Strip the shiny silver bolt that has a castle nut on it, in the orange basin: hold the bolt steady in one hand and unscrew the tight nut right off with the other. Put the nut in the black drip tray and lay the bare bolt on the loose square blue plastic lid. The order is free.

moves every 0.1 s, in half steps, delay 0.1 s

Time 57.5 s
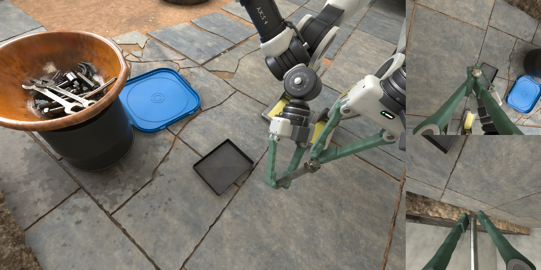C557 R558625294486567427598521500023e516535392 L566590298479598493417486554000e626495248

hold
hold
hold
hold
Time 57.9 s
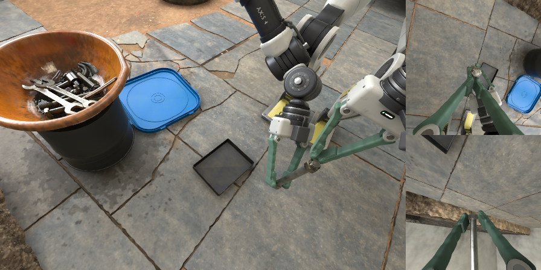C557 R558625294486567427598521500023e516535392 L566590298479598493417486554000e626495248

hold
hold
hold
hold
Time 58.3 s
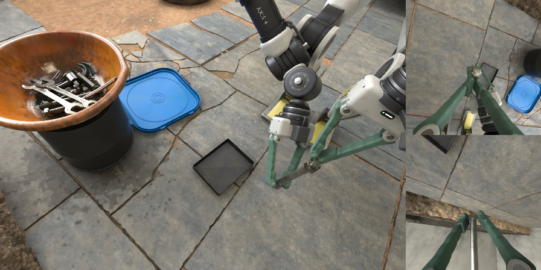C557 R558625294486567427598521500023e516535392 L566590298479598493417486554000e626495248

hold
hold
hold
hold
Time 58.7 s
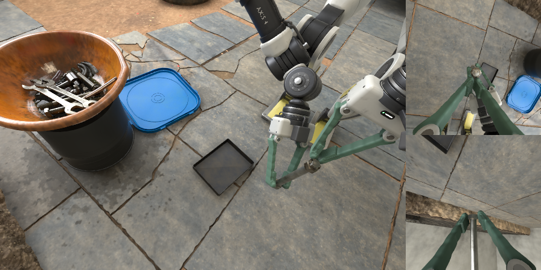C557 R558625294486567427598521500023e516535392 L566590298479598493417486554000e626495248

hold
hold
hold
hold
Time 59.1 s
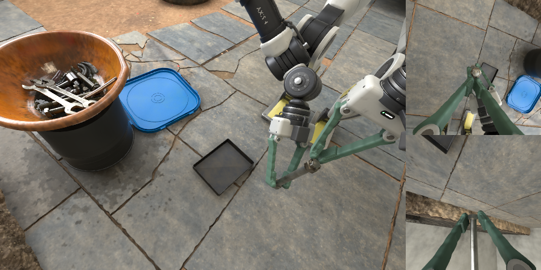C557 R558625294486567427598521500023e516535392 L566590298479598493417486554000e626495248

hold
hold
hold
hold
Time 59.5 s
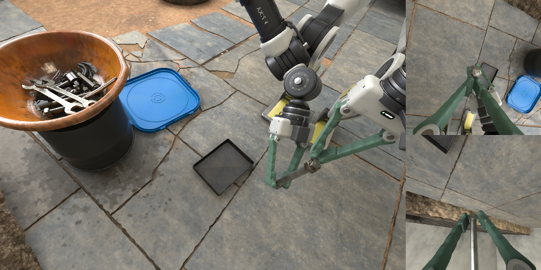C557 R558625294486567427598521500023e516535392 L566590298479598493417486554000e626495248

hold
hold
hold
hold
